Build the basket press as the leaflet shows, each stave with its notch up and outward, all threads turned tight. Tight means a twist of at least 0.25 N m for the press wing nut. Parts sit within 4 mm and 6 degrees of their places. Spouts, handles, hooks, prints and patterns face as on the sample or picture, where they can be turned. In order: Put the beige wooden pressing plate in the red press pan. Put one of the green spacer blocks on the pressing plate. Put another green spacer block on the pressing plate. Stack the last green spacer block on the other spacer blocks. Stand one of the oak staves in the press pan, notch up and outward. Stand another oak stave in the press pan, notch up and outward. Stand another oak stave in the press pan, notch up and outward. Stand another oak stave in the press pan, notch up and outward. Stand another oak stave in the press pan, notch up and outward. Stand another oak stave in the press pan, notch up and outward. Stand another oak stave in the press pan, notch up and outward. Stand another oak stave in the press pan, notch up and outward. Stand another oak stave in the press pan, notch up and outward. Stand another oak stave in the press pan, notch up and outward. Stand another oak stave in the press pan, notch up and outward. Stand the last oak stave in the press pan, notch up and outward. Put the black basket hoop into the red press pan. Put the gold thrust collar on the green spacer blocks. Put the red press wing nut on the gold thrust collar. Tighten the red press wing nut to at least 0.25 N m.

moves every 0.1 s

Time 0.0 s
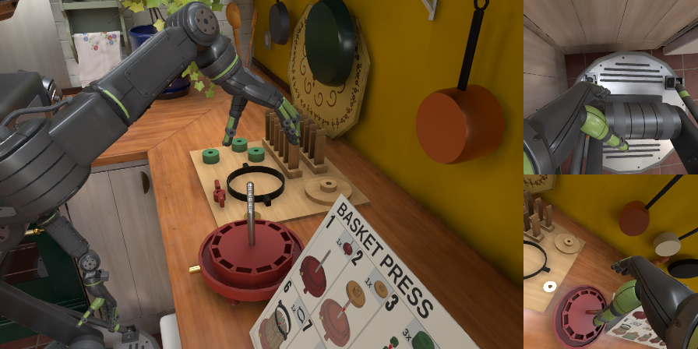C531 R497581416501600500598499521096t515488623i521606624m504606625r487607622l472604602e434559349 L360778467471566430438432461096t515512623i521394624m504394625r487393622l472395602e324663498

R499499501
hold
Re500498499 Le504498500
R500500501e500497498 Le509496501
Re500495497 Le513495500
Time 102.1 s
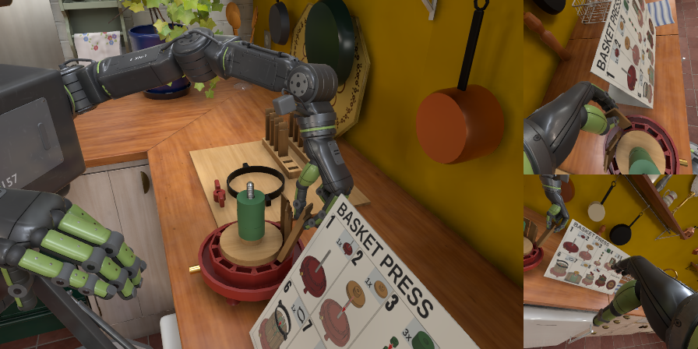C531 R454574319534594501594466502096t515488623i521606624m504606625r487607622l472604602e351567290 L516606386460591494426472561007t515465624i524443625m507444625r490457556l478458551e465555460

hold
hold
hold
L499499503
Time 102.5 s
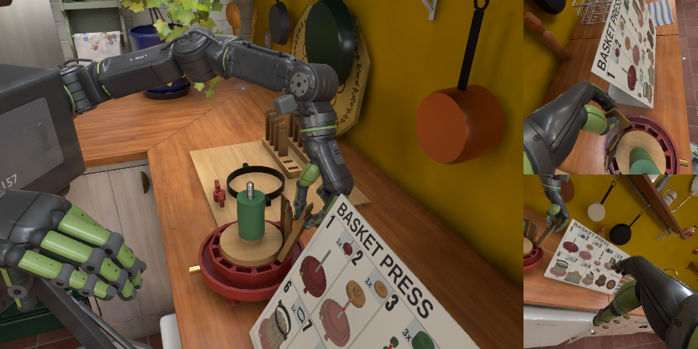C531 R454574319534594501594466502096t515488623i521606624m504606625r487607622l472604602e351567290 L516606387460591494426472561007t515465624i524443625m507444625r490457556l478458551e465555460

L499499503
L499499503
hold
hold
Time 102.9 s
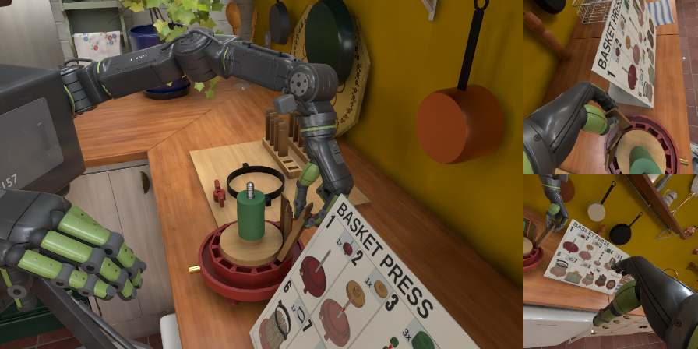C531 R454574319534594501594466502096t515488623i521606624m504606625r487607622l472604602e351567290 L516606387460591494426472561007t515465624i524443625m507444625r490457556l478458551e465555461

hold
L498500502500501500500
L497502503499502501500
L496503503499502501500
L495503503499502501500
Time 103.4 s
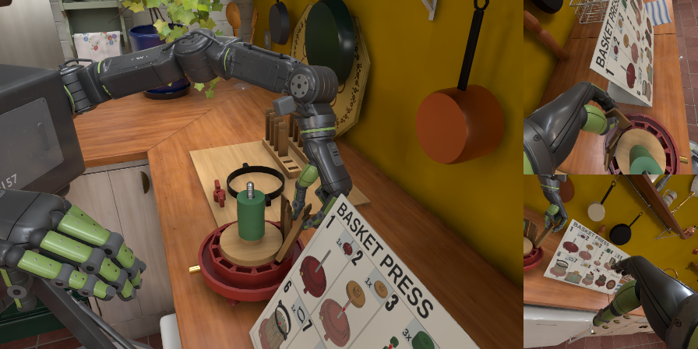C531 R454574319534594501594466502096t515488623i521606624m504606625r487607622l472604602e351567290 L516607387459591494427471562007t515465624i524443625m507444625r490457556l478458551e465556461

L495503504499502501500t502480492m499509496r499499500
L497503504499502501500
L499502502499501500500
L500501502500501499500
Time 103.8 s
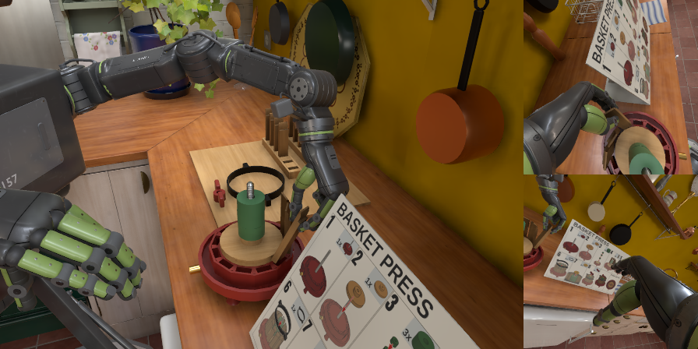C531 R454574319534594501594466502096t515488623i521606624m504606625r487607622l472604602e351567290 L515608388458591494429472565006t516465624i524442625m506443626r490457556l478458551e466557463

L500500502502501498500
L498500501504501497500
L496499498504502496500
L495499497504502495500
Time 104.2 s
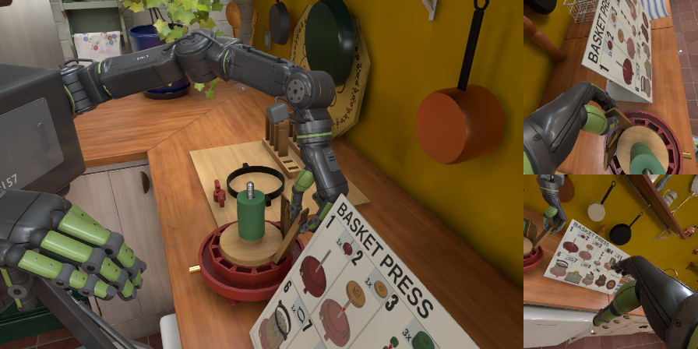C531 R454574319534594501594466502096t515488623i521606624m504606625r487607622l472604602e351567290 L514609388461592499430471565006t516464624i524442625m506443626r490457556l478458551e465556461

L495499496504502495500
L494499497504502496500e497493489
L497499497503501497500
L499499498500501498500
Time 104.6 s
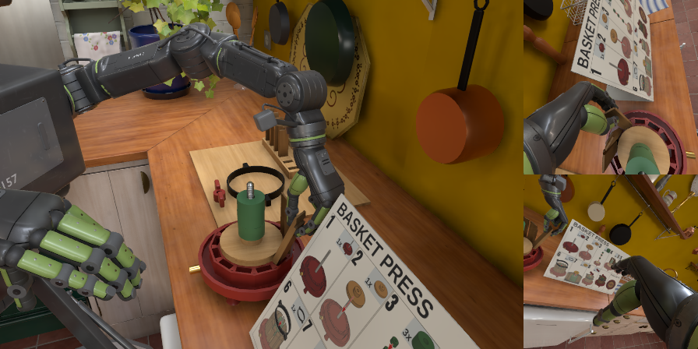C531 R454574319534594501594466502096t515488623i521606624m504606625r487607622l472604602e351567290 L513609386467594505429472565006t516464624i524442625m506443626r490457556l478458551e464553459

L499499501497500497500
L496499504496500496500
L494498506496500495500
L493498506495500495500
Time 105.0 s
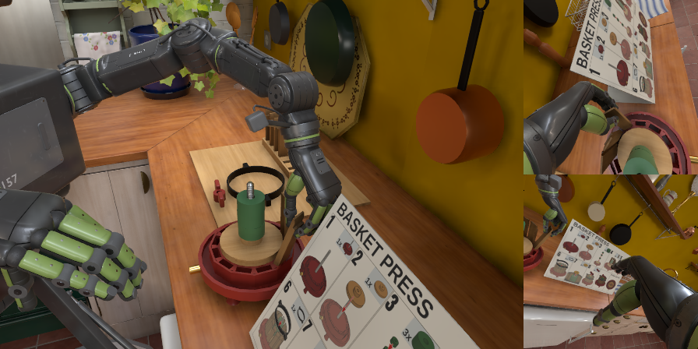C531 R454574319534594501594466502096t515488623i521606624m504606625r487607622l472604602e351567290 L513609386471596502429477566006t516464624i524442625m506443626r490457556l478458551e464551464

L494498506495500495500
L494498506495500495500
L494498506496500496500
L494499506496500496500
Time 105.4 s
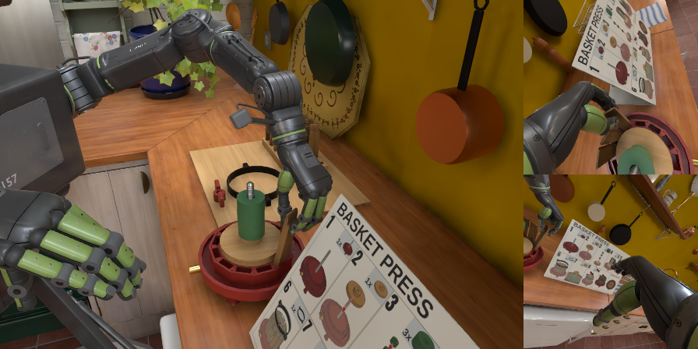C531 R454574319534594501594466502096t515488623i521606624m504606625r487607622l472604602e351567290 L510609388479598495427488567006t516464624i524442625m506443626r490457556l478458551e463548472

L495500506496500496500
L494501506496500496500t502481493i498510496
L494500505496500496500
L495501505497500496500
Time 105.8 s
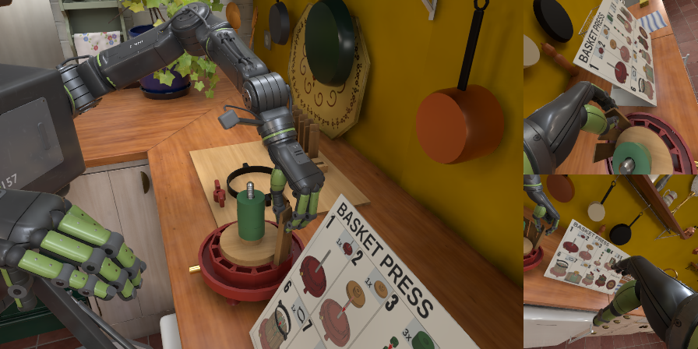C531 R454574319534594501594466502096t515488623i521606624m504606625r487607622l472604602e351567290 L508610389486598489427497568006t516465624i524443625m506443626r490457556l478458551e462545477

L495501505497500497500
L495501505497500497500
L496502505497500498500
L496504504498500499500e502505506
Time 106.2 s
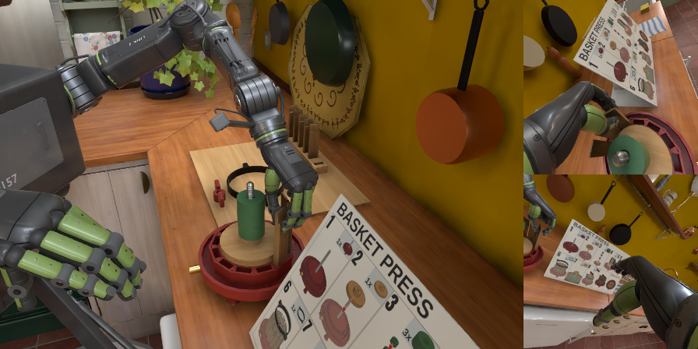C531 R454574319534594501594466502096t515488623i521606624m504606625r487607622l472604602e351567290 L507611390490598485427503568006t516465624i524443625m506443626r490457556l478458551e461544481

L497505503499500499500
L498505502
L499505501
L499505501
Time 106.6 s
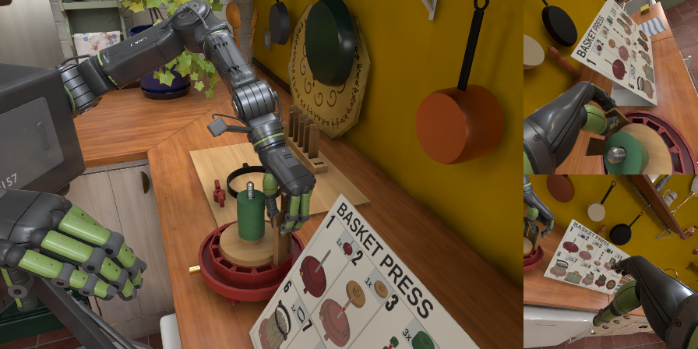C531 R454574319534594501594466502096t515488623i521606624m504606625r487607622l472604602e351567290 L506613391491598484427504568006t515465624i524443625m506443626r490457556l478458551e462545482

L499505502
L499503502
hold
hold
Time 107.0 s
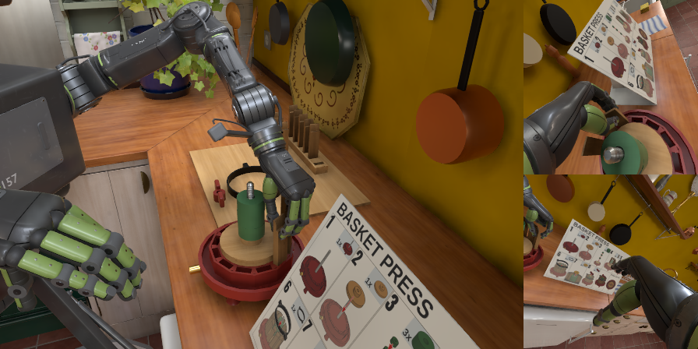C531 R454574319534594501594466502096t515488623i521606624m504606625r487607622l472604602e351567290 L506615391491598485427504568006t515465624i524443625m506443626r490457556l478458551e462546482

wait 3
L499499500
hold
hold
Lt502483494i498509497
Lt501492498i499504499m500504499
Lt500501500i500499500m500499500
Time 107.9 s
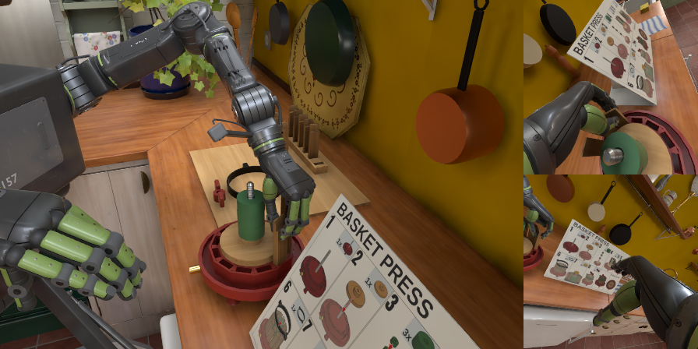C531 R454574319534594501594466502096t515488623i521606624m504606625r487607622l472604602e351567290 L506615390491598485427504568008t515466624i523442625m506443626r490457556l478458551e462546481

L499499502t500502500i500497500m500497500
Lt500504500i500495500m500495500
Lt500506500i500494500m500492500r500501502l500501502
Lt500504500m500494500r500502506l500501503
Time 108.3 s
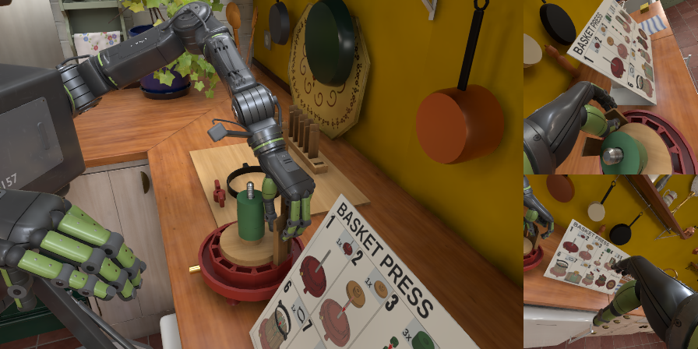C531 R454574319534594501594466502096t515488623i521606624m504606625r487607622l472604602e351567290 L506615391491598485427504568019t515471624i523436625m506436626r490457557l478459552e462546481

Lr500501503l501503504
Lr500503504l501501505
Lm500501500r500502504
hold
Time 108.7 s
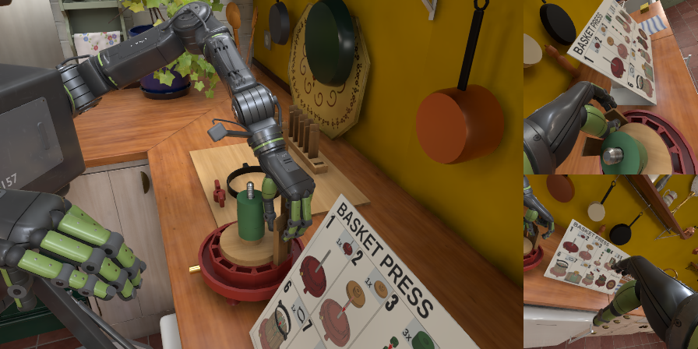C531 R454574319534594501594466502096t515488623i521606624m504606625r487607622l472604602e351567290 L506615391491598485427504568022t515472624i524435625m506435626r490460563l479461557e462546481

L500493501l500500502
L500484502r500500502
L500474508
L500466516500501500500r500499501
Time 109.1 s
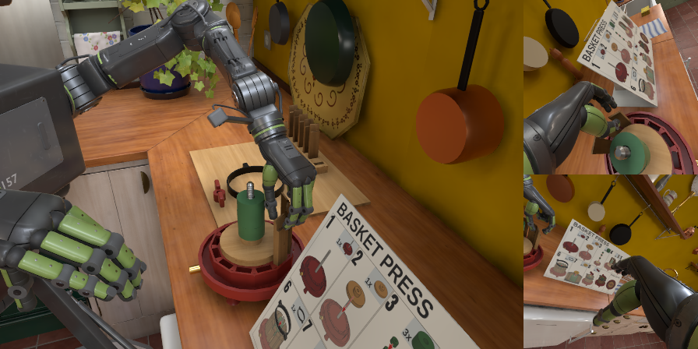C531 R454574319534594501594466502096t515488623i521606624m504606625r487607622l472604602e351567290 L507609392491598485427504568021t515472624i524435625m506435626r490461565l478461559e461545483

L502471533501503499500e493495529
L504482552501504499500e491502543
L505492563501506498500e490512552
L506498566502508498500e489519551
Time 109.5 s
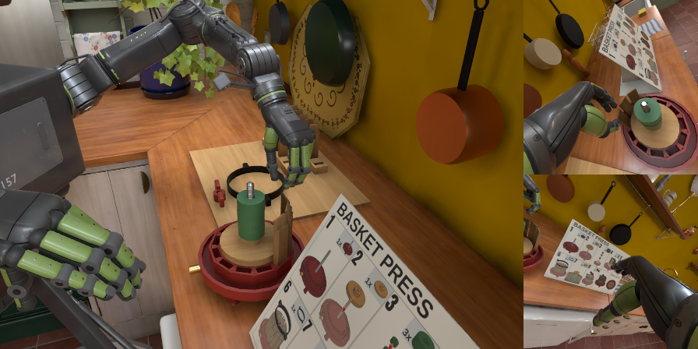C531 R454573319534594501594466502096t515488623i521606624m504606625r487607622l472604602e351567290 L508600414493599487432505573021t515472624i524435625m506435626r490460566l478461559e456545501

L506500565502508498500e486520547
L505501564502508498500e484521543
L505499563502508498500e482521540
L505499563502508498500e482520534
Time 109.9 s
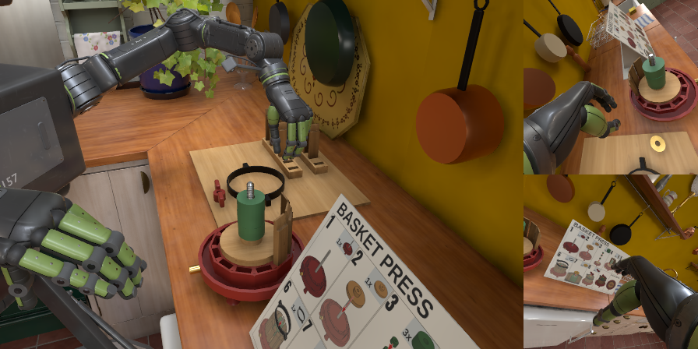C531 R454573320534594501594466502096t515488623i521606624m504606625r487607622l472604602e351567290 L509601442494599490441504581021t515472624i524435625m506435626r490460566l478461559e448554520

L505500564502508498500e481518530
L505500564502508497500e482518526
L506500564502509497500e484516521
L505501564502509498500e485513517
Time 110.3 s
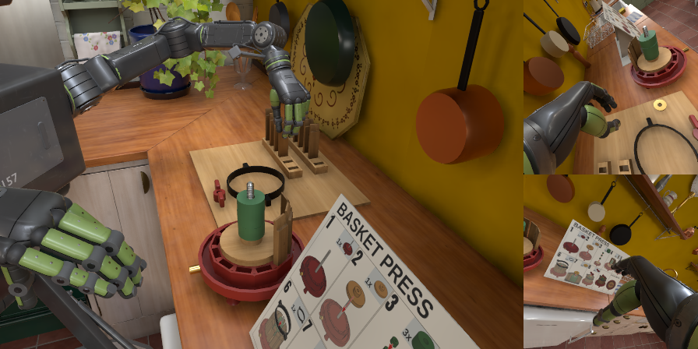C531 R454573320534594501594466502096t515488623i521606624m504606625r487607622l472604602e351567290 L511601470497600493452505588021t515472624i524435625m506435626r490460566l478461559e440562532

L505500563502508498500e487509513
L505500563502508497500
L505502563502508497500
L505505563501508497500
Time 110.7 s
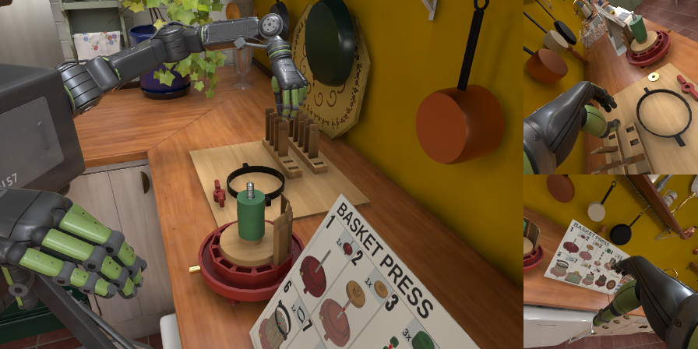C531 R454573320534594501594466502096t515488623i521606624m504606625r487607622l472604602e351567290 L512602497500600495463505593021t515472624i524435625m506435626r490460566l478461559e434567537

L504510557501507498500
L503516547501505499500
L502519531
L501518516501501499500
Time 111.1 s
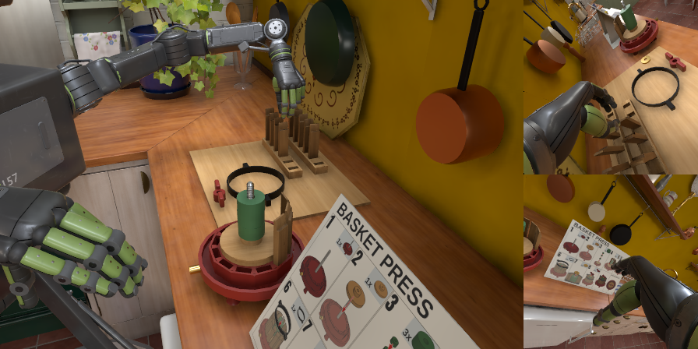C531 R454573320534594501594466502096t515488623i521606624m504606625r487607622l472604602e351567290 L513610515501600495468505595021t515472624i524435625m506435626r490460566l478461559e435569537

L500512505
L499504501
hold
hold
hold
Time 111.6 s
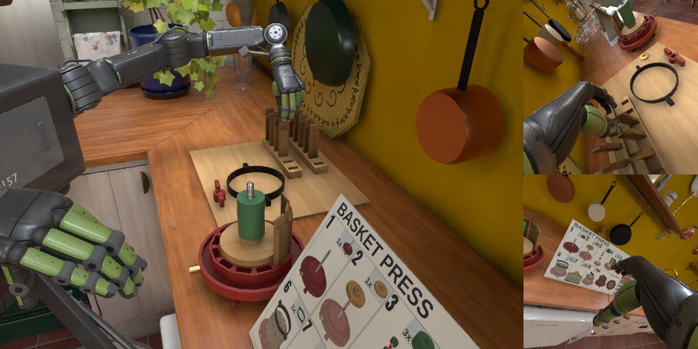C531 R454573320534594501594466502096t515488623i521606624m504606625r487607622l472604602e351567290 L513612516501600496469505595021t515472624i524435625m506435626r490460566l478461559e435570537

hold
L499498499
L499498498
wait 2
L498499499
hold
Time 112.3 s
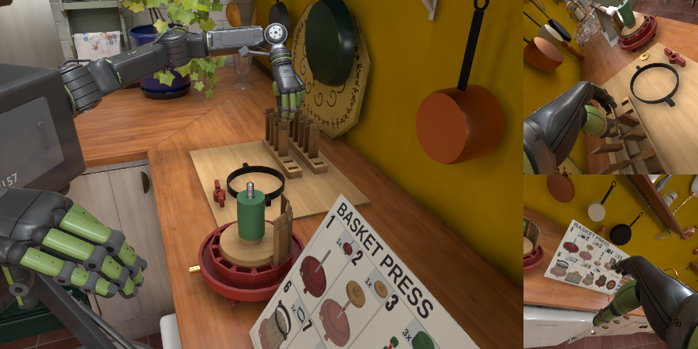C531 R454573320534594501594466502096t515488623i521606624m504606625r487607622l472604602e351567290 L513612515501600496469505595021t515472624i524435625m506435626r490460566l478461559e435570537

L499500499
L499507499
L498514498500499500500e500499501
L498519499e497502502
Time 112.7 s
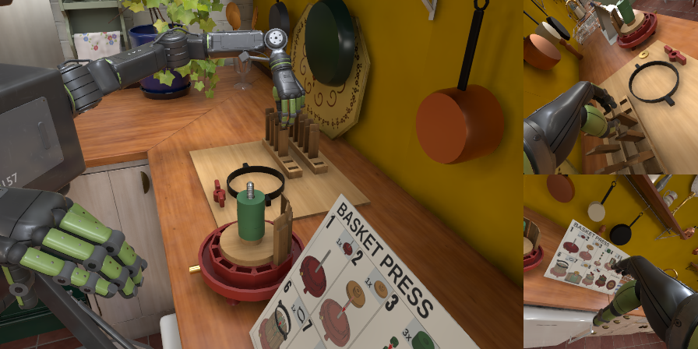C531 R454573320534594501594466502096t515488623i521606624m504606625r487607622l472604602e351567290 L513616515501600496468504595021t515472624i524435625m506435626r490460566l478461559e434570537

L499519500
L498517500501499500500
L499511500
L498505500
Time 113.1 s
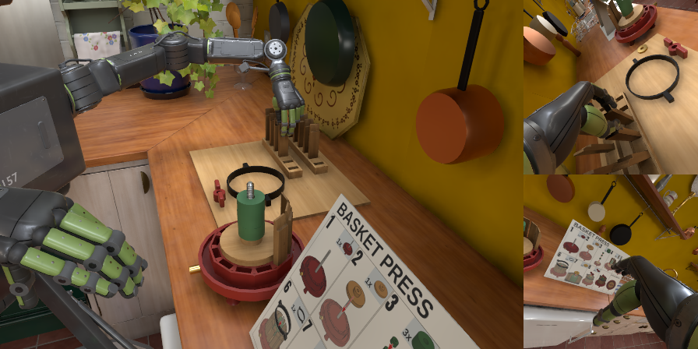C531 R454573320534594501594466502096t515488623i521606624m504606625r487607622l472604602e351566290 L513623515501600496467504594021t515472624i524435625m506435626r490460566l478461559e434572538

hold
hold
Lt500498500i500502500m500503500
Lt500495500i500505500m500506500
Li500505500
